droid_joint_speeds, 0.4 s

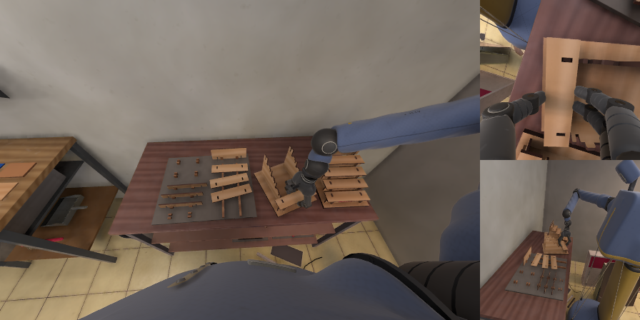R joints 96 56 -126 137 -65 -21 145, 468 -299 66, 3 1 -100, 94 34 3, 47, tips 0 -36 176, 15 34 178, -15 34 178. Torso joints 802. Camera 132 -12 792, 62 -3 -78, -5 -100 0

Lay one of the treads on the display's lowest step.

[-0.16, 0.03, 0.15, -0.04, -0.06, -0.05, -0.04, 0.79, 0.000, 0.000, 0.000, 0.000, 0.000, 0.000, 0.000, 0.000, 0.000, 0.011]
